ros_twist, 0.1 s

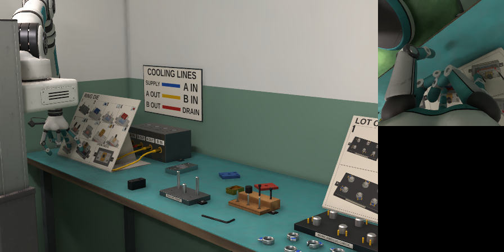R 483 403 51, 0 0 -100, 98 -20 0, 135, tips 0 -33 146, -22 7 85, 52 83 143, -48 83 142, 14 6 110. Base. Camera -890 -1300 531, 79 59 -18, 60 -80 -1

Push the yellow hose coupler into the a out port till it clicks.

twist: {linear: {x: -0.122, y: 0.031, z: 0.125}, angular: {x: 0.00, y: 0.00, z: 0.00}}
gripper: {position: 0.134}
thumb: {thumb_x: 0.000, thumb_y: 0.000, thumb_z: 0.000}
index: {index_x: 0.000, index_y: 0.000, index_z: 0.000}
middle: {middle_x: -0.003, middle_y: -0.024, middle_z: 0.007}
ring: {ring_x: -0.045, ring_y: -0.126, ring_z: 0.058}
little: {little_x: 0.000, little_y: 0.000, little_z: 0.000}
cmd_vel: {linear: {x: 0.000, y: 0.000}, angular: {z: 0.00}}
